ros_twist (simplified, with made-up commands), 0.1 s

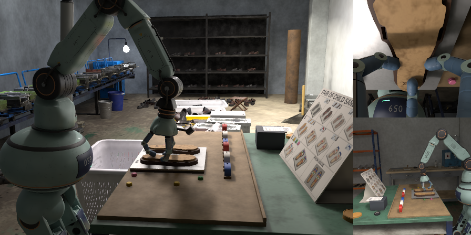R 383 -76 902, -17 -2 -99, -46 -88 10, 36, tips 0 -28 133, 24 15 133, -18 11 130. Base. Camera 593 -1249 1299, -12 97 -21, 99 12 -1

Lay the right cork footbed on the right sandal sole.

twist: {linear: {x: 0.000, y: 0.000, z: 0.000}, angular: {x: 0.00, y: 0.00, z: 0.00}}
gripper: {position: 0.022}
thumb: {thumb_x: 0.000, thumb_y: -0.012, thumb_z: 0.008}
index: {index_x: 0.014, index_y: 0.017, index_z: 0.011}
middle: {middle_x: 0.000, middle_y: 0.000, middle_z: 0.000}
cmd_vel: {linear: {x: 0.000, y: 0.000}, angular: {z: 0.00}}
